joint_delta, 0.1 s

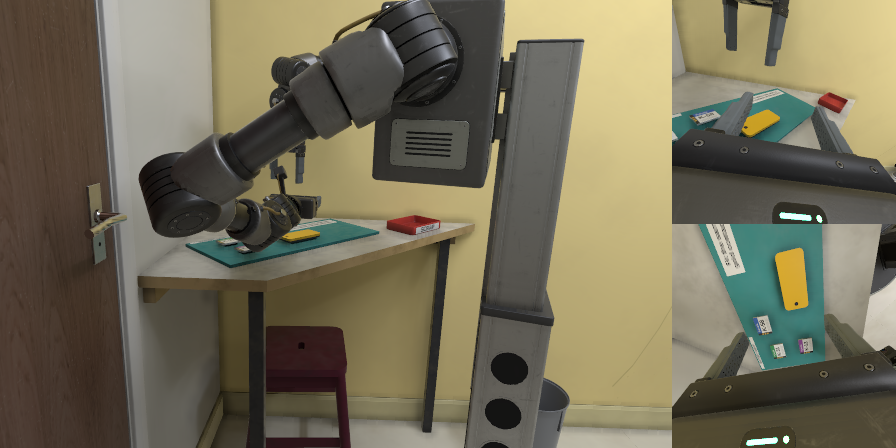R joints 110 37 -117 109 -71 11 94, 505 -277 1046, 0 0 -100, -91 41 0, 100. L joints 58 16 -112 106 28 -7 -128, 403 -156 1010, 19 -98 0, -98 -19 0, 78. Torso joints 817. Base. Camera -55 878 1214, 32 -92 -23, -94 -34 4

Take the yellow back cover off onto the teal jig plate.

R453511492512523448507478 L461479492427507556493500 B500500500
